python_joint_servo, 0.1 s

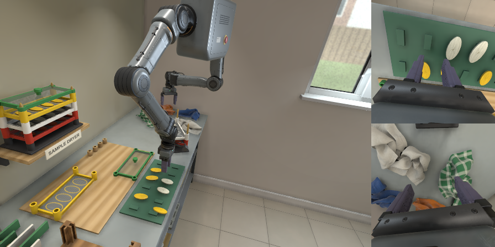R joints -13 2 -7 104 41 -91 1, 339 -260 983, 0 0 -100, 57 82 0, 94. L joints -8 58 -89 103 11 -44 96, -7 285 867, 1 0 -100, -24 97 0, 42. Torso joints 714. Base. Camera -461 1052 1546, 39 -81 -43, -87 -48 11
right.servo_j([-0.228, 0.032, -0.124, 1.808, 0.715, -1.580, 0.020])
right.gripper.move(0.094)
left.servo_j([-0.139, 1.010, -1.561, 1.794, 0.192, -0.772, 1.675])
left.gripper.move(0.042)
torso.move(0.714)
base.move(0.000, 0.000, 0.000)

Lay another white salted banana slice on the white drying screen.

right.servo_j([-0.229, 0.035, -0.126, 1.812, 0.717, -1.583, 0.022])
left.servo_j([-0.146, 1.027, -1.637, 1.723, 0.272, -0.683, 1.624])
torso.move(0.713)
